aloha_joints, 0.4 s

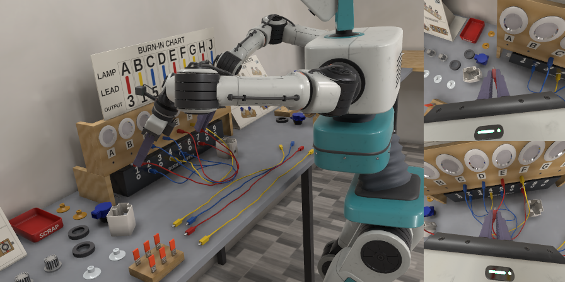R joints 107 3 -103 93 73 -85 -61, 526 26 971, 55 -12 -83, -40 -91 -14, 11. L joints 108 50 -111 105 -115 68 -98, 596 278 951, 55 13 -82, 32 -95 6, 11. Torso joints 333. Base. Camera -138 1121 1393, 47 -81 -35, -88 -46 -11
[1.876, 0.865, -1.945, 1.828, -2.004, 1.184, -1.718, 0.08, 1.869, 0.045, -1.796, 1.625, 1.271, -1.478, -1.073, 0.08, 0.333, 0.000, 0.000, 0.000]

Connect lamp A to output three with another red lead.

[1.867, 0.883, -1.917, 1.699, -1.879, 1.023, -2.083, 0.00, 1.786, -0.023, -1.816, 1.280, 1.228, -1.252, -1.442, 0.00, 0.334, 0.000, 0.000, 0.000]
